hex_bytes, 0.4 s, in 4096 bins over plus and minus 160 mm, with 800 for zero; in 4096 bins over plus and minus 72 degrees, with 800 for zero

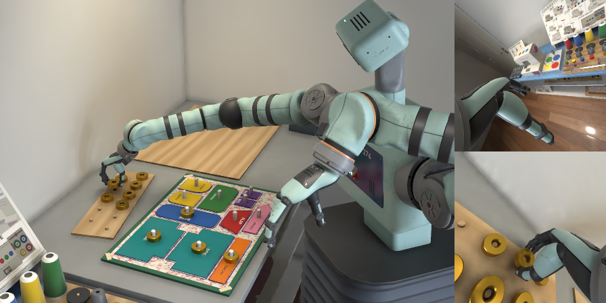R -355 849 1497, 0 100 0, -93 0 37, 34, tips 13 15 104, 20 62 105, 5 62 105. L 107 492 716, 1 100 0, 87 0 49, 81, tips 13 10 103, 18 -89 104, 3 -90 105. Base. Camera 885, 0 44 90, 100 0 0

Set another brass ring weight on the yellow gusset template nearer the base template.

7AA5796857FE7FC830C408008008008008008008008008007FE8047FF800800800000800800800800800800800800800800800800
